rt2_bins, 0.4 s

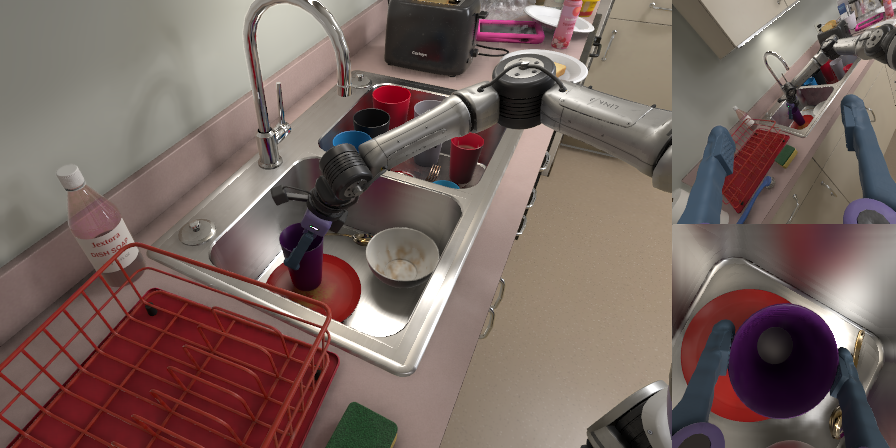R 469 -689 118, 34 -30 -89, -65 -76 0, 88. L 391 102 578, -11 -99 -10, -94 14 -31, 100. Camera 652 -119 732, -30 -66 -69, -89 45 -4

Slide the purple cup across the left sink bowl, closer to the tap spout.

0 128 128 129 128 128 128 0 128 128 128 128 128 128 0
